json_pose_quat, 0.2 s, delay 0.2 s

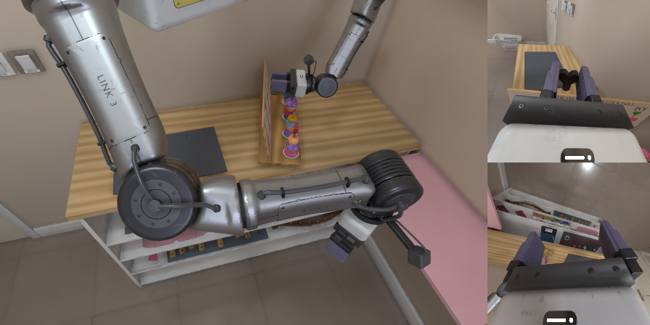R 507 -42 1175, 0 0 -100, 0 -100 0, 94. L 14 286 1135, -74 -67 3, -67 74 0, 30. Base. Camera 534 -371 1679, -46 45 -76, 69 72 1
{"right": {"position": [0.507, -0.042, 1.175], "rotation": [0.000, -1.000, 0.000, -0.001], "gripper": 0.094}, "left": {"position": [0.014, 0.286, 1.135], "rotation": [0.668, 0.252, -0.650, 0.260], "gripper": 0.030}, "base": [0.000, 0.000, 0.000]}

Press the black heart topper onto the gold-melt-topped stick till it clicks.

{"right": {"position": [0.506, -0.043, 1.174], "rotation": [0.000, -1.000, 0.000, 0.000]}, "left": {"position": [0.013, 0.285, 1.135], "gripper": 0.021}, "base": [0.042, 0.075, 0.002]}
